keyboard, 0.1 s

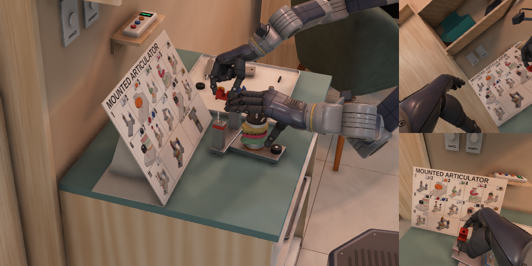R 88 873 1495, -21 86 -47, -91 0 41, 15, tips 15 26 124, 17 66 125, 7 45 63, -10 43 56, -22 42 50. L 135 776 1200, -62 74 27, 68 67 -29, 96, tips 15 12 123, 21 -106 124, 4 -106 125, -13 -107 122, -28 -104 102. Base. Camera 1054, 2 56 83, 100 -3 0

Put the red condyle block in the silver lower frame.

R> a1 f9 s4 x15 thumb 1 1 0
